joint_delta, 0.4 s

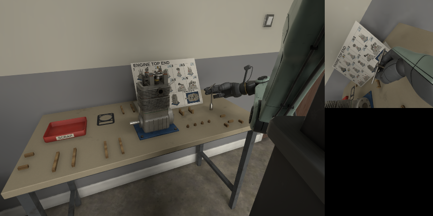R joints 22 20 76 68 -86 22, 653 41 895, -13 98 -16, 92 6 -39, 0, tips 20 50 147, 30 65 149, 8 62 149, -13 50 69. Torso joints 615. Base. Camera -214 221 1218, 89 7 -45, 8 -100 -1

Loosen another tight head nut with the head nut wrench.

R506536413541459427500t500502499i500499500m500498499r500500500 B500500500
